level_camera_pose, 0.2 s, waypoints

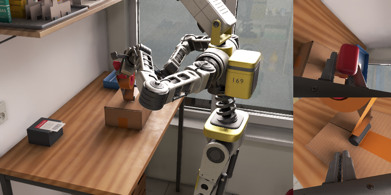R -21 753 1598, -68 62 -40, -51 -1 86, 5. L -123 560 1488, -50 58 65, 19 -66 73, 22. Base. Camera 873, 0 42 91, 100 0 0
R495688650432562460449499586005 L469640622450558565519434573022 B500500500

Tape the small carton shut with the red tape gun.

R495691650434564461449500586007 L467643616451557566519433572000
